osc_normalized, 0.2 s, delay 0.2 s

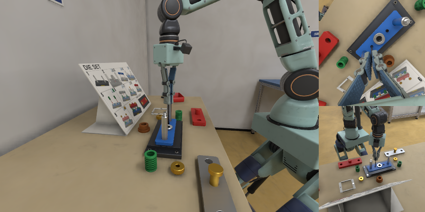R 496 -35 139, 0 0 -100, 71 71 0, 4. Base. Camera 565 467 272, -7 -95 -30, -100 7 -1

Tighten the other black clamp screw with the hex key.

[0.004, 0.001, -0.011, -0.001, -0.001, 0.078, 1.00, 0.000, 0.000, 0.000]
